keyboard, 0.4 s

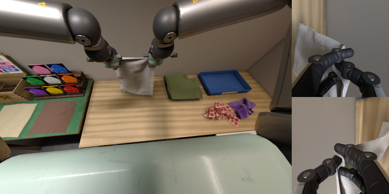R 41 357 475, -6 72 69, 6 69 -72, 1, tips 0 -6 144, 23 -1 146, 0 13 149, -23 2 142. L -168 356 453, -6 73 68, -6 -69 72, 0, tips 0 -1 141, 23 12 140, 0 -15 150, -23 7 141. Base. Head -5 58. Camera 1483, 0 85 53, 100 0 0

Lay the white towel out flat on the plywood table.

R> d3 f35 s32 k3 x1 L> d3 f35 s33 k2
